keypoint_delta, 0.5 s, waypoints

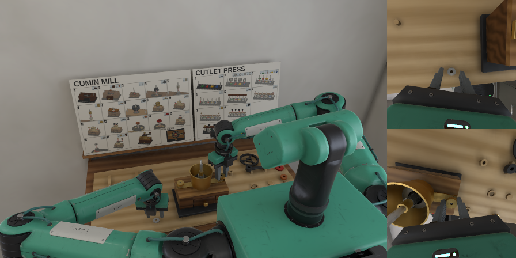R 115 810 898, 0 100 0, 84 0 55, 27. L -142 882 759, 1 97 25, 100 0 -3, 40. Camera 932, 0 55 84, 100 0 0

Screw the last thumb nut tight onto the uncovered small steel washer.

R500500499503500547499500454 L500500500
